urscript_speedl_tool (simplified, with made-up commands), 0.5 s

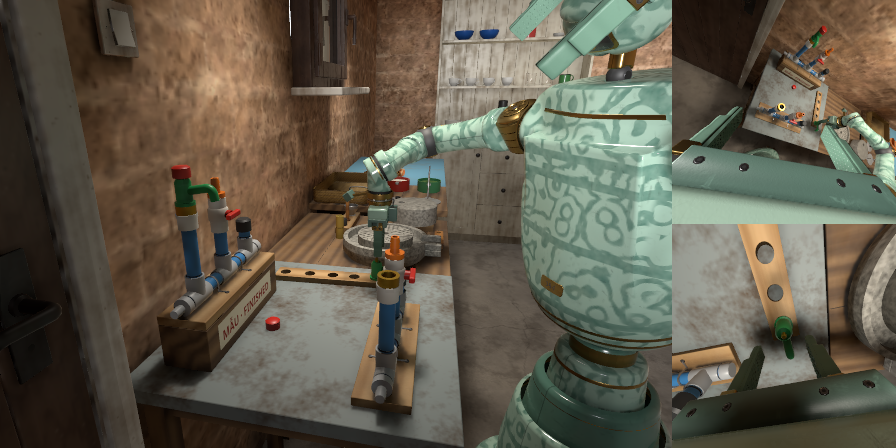R 110 396 1014, 1 100 1, 20 -1 98, 58. L 200 -43 445, -57 73 37, 12 -36 92, 110. Base. Camera 1242, 0 31 95, 100 1 0

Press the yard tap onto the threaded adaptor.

right: speedl(in_tool([0.007, 0.001, 0.094, 0.01, 0.01, -0.01]), a=5)
right: rq_move(151)
left: speedl(in_tool([0.000, 0.000, 0.000, 0.00, 0.00, 0.00]), a=5)
left: rq_move(0)
set_base([0.000, 0.000, 0.000])
